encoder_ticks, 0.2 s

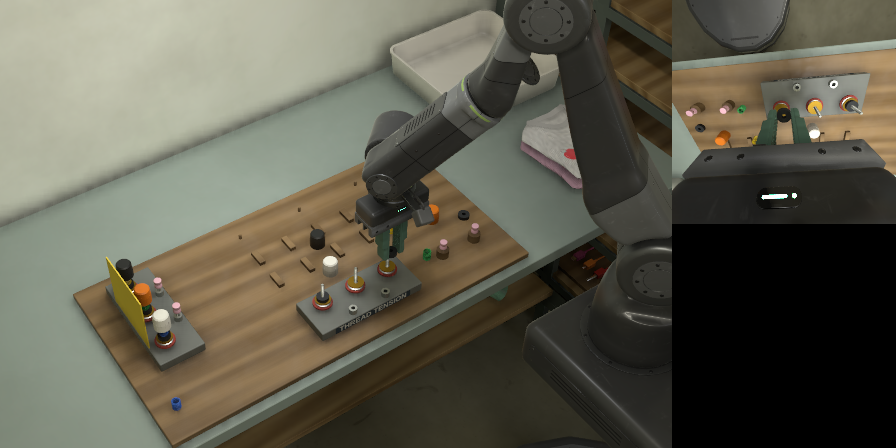R joints -43 35 106 -1 39 43, 394 222 890, 0 -1 -100, -1 100 -1, 19. Torso joints 465. Base. Camera -524 936 2091, 59 -39 -70, -55 -83 0
1558,2451,3250,2042,2496,2539,19,465,0,0,2048

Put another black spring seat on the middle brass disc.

1528,2478,3187,2047,2530,2566,16,465,0,0,2048
